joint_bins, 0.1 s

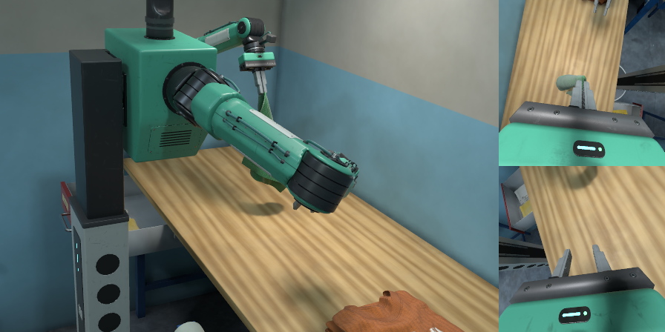R joints 47 79 -73 126 103 -48 -40, 395 -255 1008, 0 64 -77, 94 -26 -22, 42. L joints 73 51 -55 127 102 -85 -16, 449 126 1241, 0 -50 -87, -100 0 0, 3. Torso joints 781. Base. Camera -450 -1433 1696, 45 81 -37, 88 -46 6

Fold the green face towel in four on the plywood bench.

128 127 128 127 128 127 128 98 128 128 128 126 128 128 127 1 128 109 123 128
